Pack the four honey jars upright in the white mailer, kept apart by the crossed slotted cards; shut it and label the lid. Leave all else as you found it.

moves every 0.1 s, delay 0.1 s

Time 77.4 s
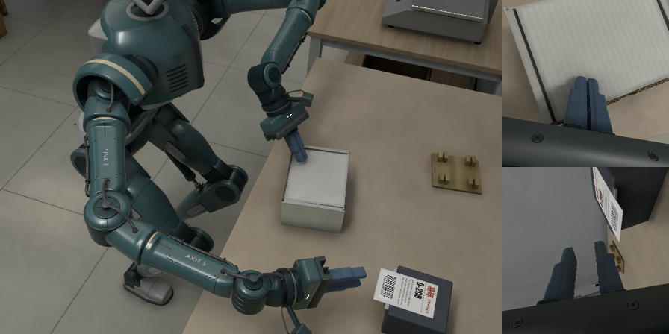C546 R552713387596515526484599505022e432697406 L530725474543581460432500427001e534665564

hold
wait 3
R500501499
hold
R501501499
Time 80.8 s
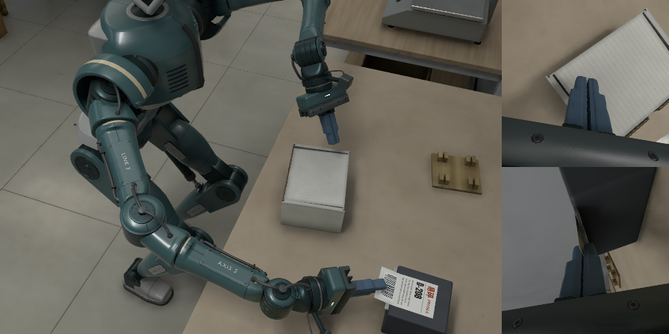C546 R565726391596514523484599507000e446705411 L548714477530582451415500448001e537665578

R489470504e482478490
R488470509e481479490
R488471515501499500500
R486480529501497500500
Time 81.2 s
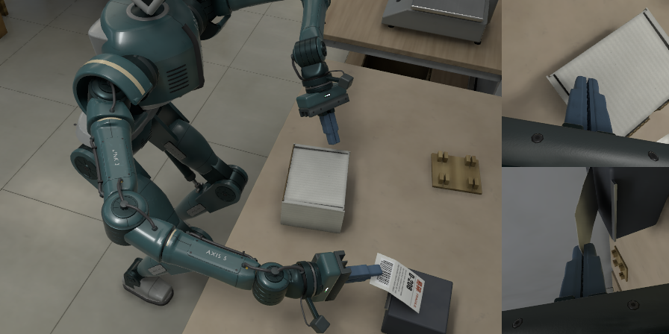C546 R560715393596514523484598507000e438697407 L548714477530582451415500448001e537665579

R485488543500496500500
R481495551500496500500
R479498553500495500500
R477500554500495500500
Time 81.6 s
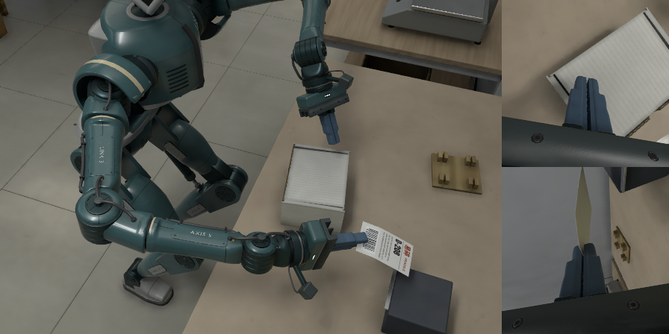C546 R552709411595514528483598506000e425693404 L548714477530582451415500448001e537665579

R478500555500495500500
R477500554500495500500
R478499554500495500500
R477500554500495500500
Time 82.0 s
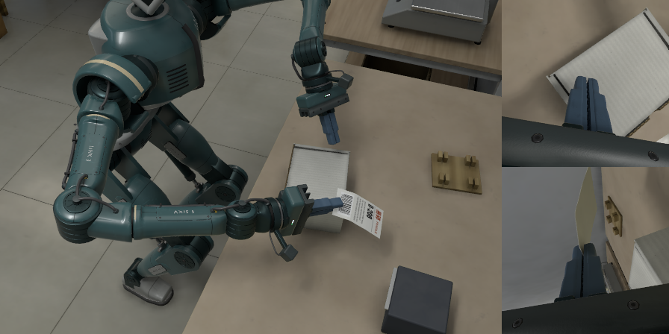C546 R544709431593514533483598505000e419691404 L548714477530582451415500448001e537665579

R478499553500495500500
R479500551500495500500
R480500547500496500500
R484500536500497500500
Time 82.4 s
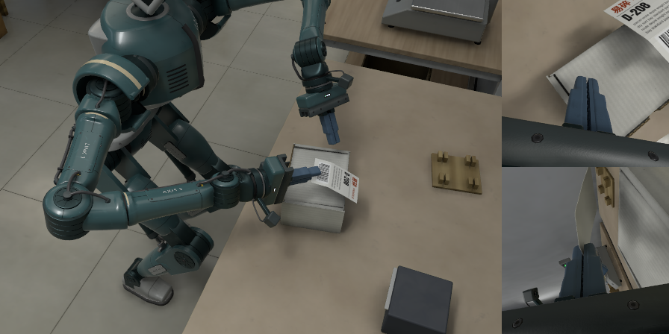C546 R534709453591514539483598504000e415689404 L548714477530582451415500448001e537665579

R490499524
R495500512
R498501504500499500500
R500500500
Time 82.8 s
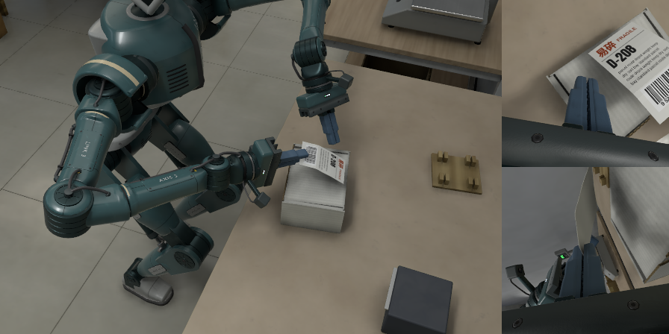C546 R529709464590514542482598504000e415687404 L548714477530582451415500448001e537665579

hold
R500501500 L500500499
R499508500 L500502493
R497515501 L499504486
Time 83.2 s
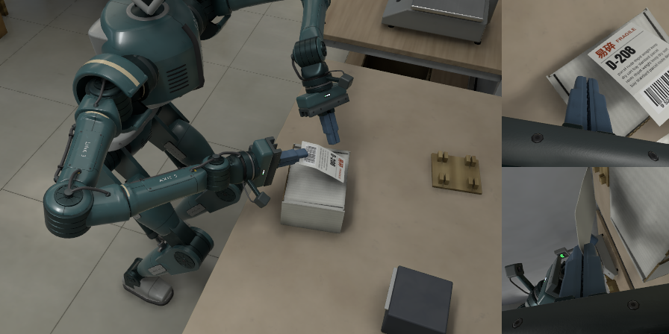C546 R529709464590514542483598504000e415688404 L548714477530582451415500448001e537665578

R496522502 L499507477
R495525502 L499508470500501500500
R497523502 L499510469
R499518501 L498511473
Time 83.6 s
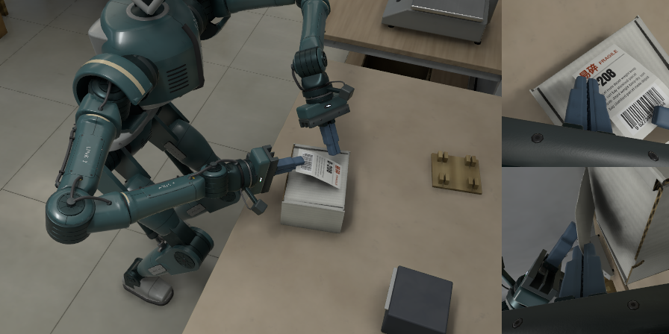C546 R527718464590514542483598504000e414696405 L547717466530582451414500449001e535667567

R500509501 L499514483499500500500
L500515491
R500500500 L501515497
L500513499
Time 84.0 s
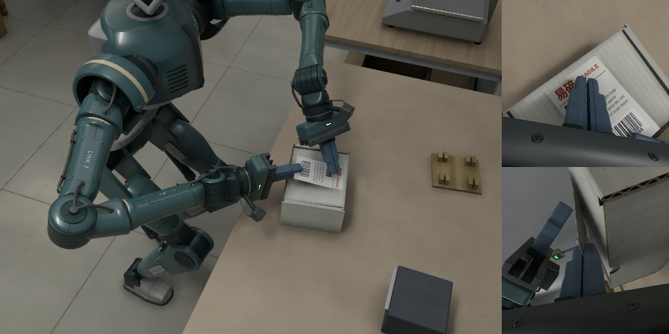C546 R527721465590514542483598504000e414698405 L547723460529582450414500449001e535671562

L500508500
hold
hold
R500500500500500500513
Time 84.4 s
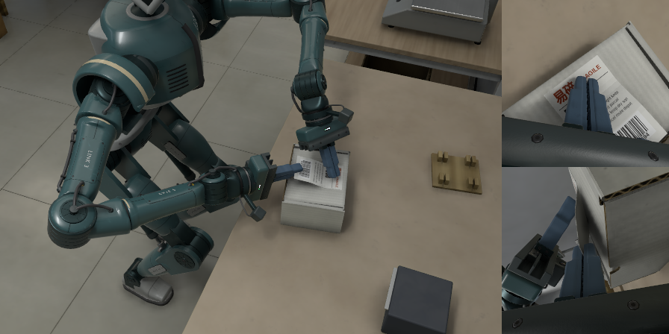C546 R527721465590514542483598504000e414698405 L547724460530581450414500449001e535672562

R500499500
R499497500
R498497500
R492497500
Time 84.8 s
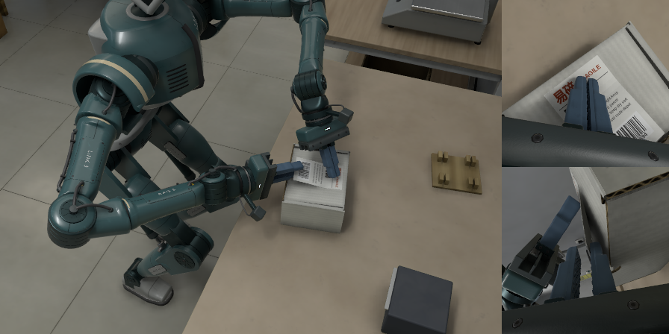C546 R527721465590514542483598504013e414698405 L547724460530581450414500449001e535672562

R483498498 L499504500
R475496495501500500500 L499500501
R475495491 L497496501
R475494491 L495492501
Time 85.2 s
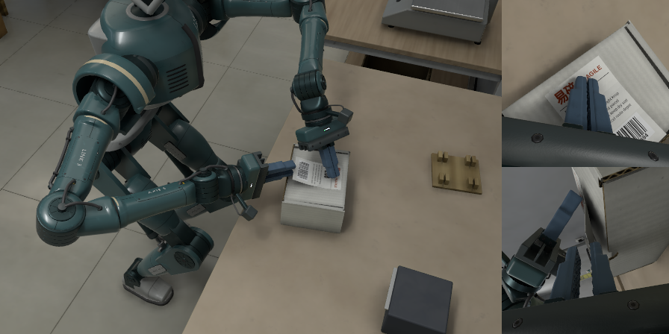C546 R521719464590514542483598504013e407696406 L547724460530581450414500449001e535672562

R479493490500501500500 L493493502
R484492489 L491497503
R488491488500500500500 L490500503
R488491488 L489500502
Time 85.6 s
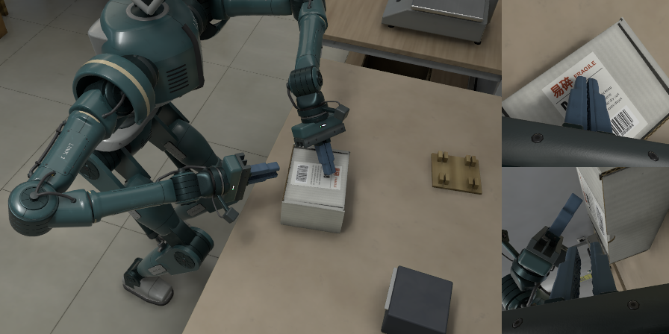C546 R512716459590514541483598504013e396690408 L544722460529582450414500449001e535670562

R487491488 L489500502
R484490486 L490502502
R477485481e483447514 L492507502
R474482479500500500537e486438520 L494511501
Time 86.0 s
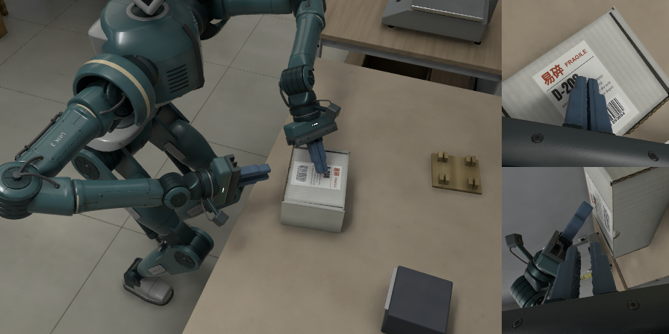C546 R507713454590514541483598504013e390679410 L540722461529582450414500449001e534669563

R479484483e491450519 L497509500
R487490489e494472513 L499505500
R494496494
L498502500
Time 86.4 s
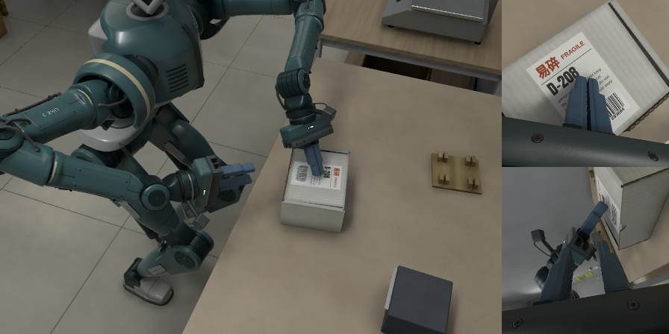C546 R498707447590515541482598504033e386659417 L538724462530581450414500449001e535670562

L496496501
L489492502
L480492504
L477499505
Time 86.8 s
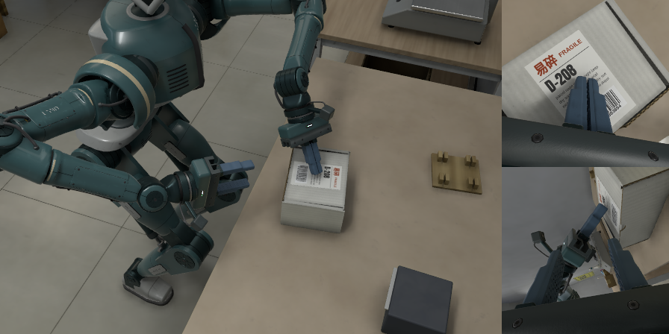C546 R498706447590514541482598504050e385658418 L535722462529582450414500449001e534668562

L483507503e498497497
L491511502
L497509501
L499505500
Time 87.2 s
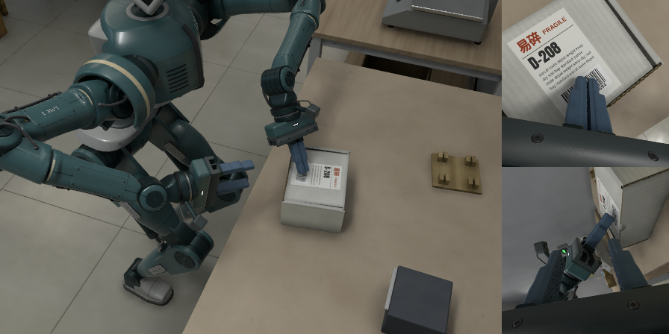C546 R498706447590514541483598504050e385658418 L529725463530582450414500449001e534668562

hold
L499501500
L499493500
L498482503
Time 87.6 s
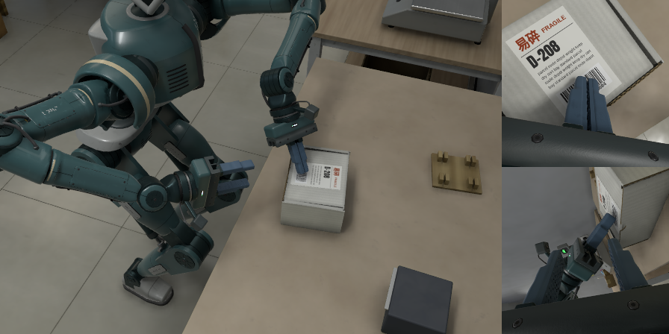C546 R498706447590514541482598504050e385658418 L529724463529582450414500449001e534667562

L496470511
L494466520500500500540
L491464526500500500540
L491468527500500500540
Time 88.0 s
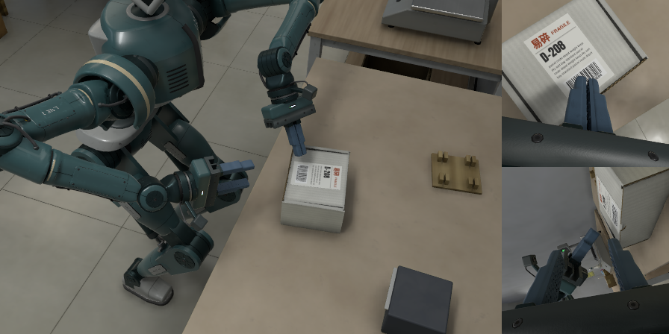C546 R498706447590514541483598504050e385658418 L527713469529582450414500449006e534662566

L492476522501500500540
L495485514
L498493506
hold
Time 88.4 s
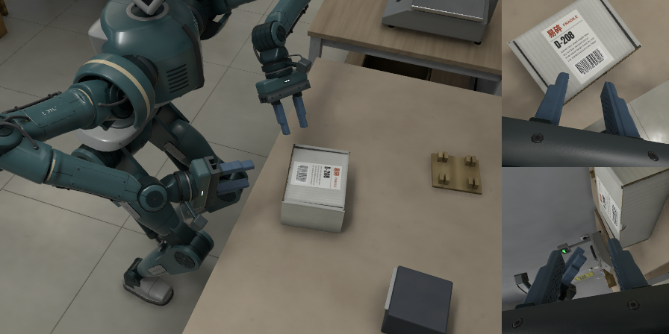C546 R498706447590514541483598504050e385658418 L524703477529582451414500449046e534656575

hold
hold
hold
hold
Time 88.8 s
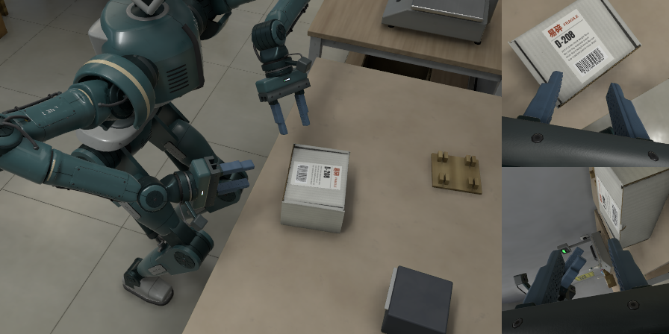C546 R498706447590514541483598504050e385658418 L524703477529582451414500449050e534656575

hold
hold
hold
hold
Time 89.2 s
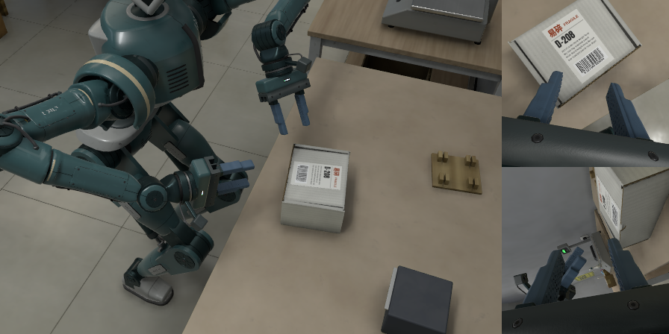C546 R498706447590514541483598504050e385658418 L524704477529582451414500449050e534656575

done
